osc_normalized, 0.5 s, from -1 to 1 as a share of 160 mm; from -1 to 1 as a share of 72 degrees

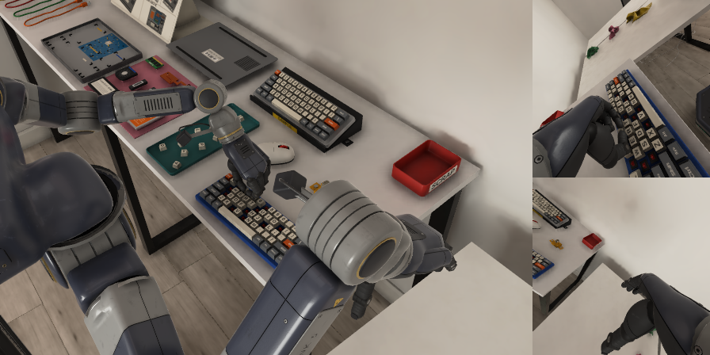R 334 -489 366, 0 0 -100, 100 0 0, 96, tips 15 -12 123, 21 106 124, 4 106 125, -13 107 122, -28 104 102. L 483 -11 44, 0 0 -100, -1 100 0, 0, tips 18 -35 107, 19 -56 108, 6 -43 74, -10 -40 66, -21 -39 60. Base. Camera -2 -676 920, 44 55 -71, 74 -67 -5

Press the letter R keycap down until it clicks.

[0.000, 0.000, 0.000, 0.000, 0.000, 0.000, -1.00, 0.000, 0.000, 0.000, 0.000, 0.000, 0.000, 0.000, 0.000, 0.000, 0.000, 0.000, 0.000, 0.000, 0.000, 0.000, 0.006, 0.001, 0.011, 0.000, 0.000, 0.000, 1.00, 0.000, -0.035, 0.001, 0.004, 0.016, 0.001, 0.000, 0.000, 0.000, 0.000, 0.000, 0.000, 0.000, 0.000, 0.000, 0.000, 0.000, 0.000]
